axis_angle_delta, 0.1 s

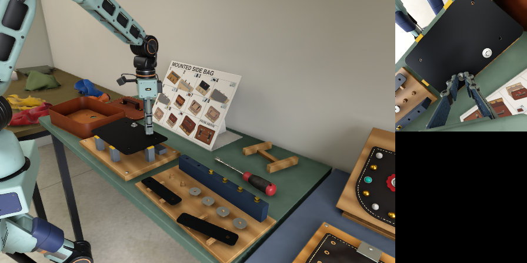R 457 138 97, -1 1 -100, 11 99 0, 20. Base. Camera 276 -727 477, 36 84 -41, 92 -39 2

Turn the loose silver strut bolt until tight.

position: 0.0 0.0 0.0; gripper: 0.0
base: 0.0 0.0 0.0
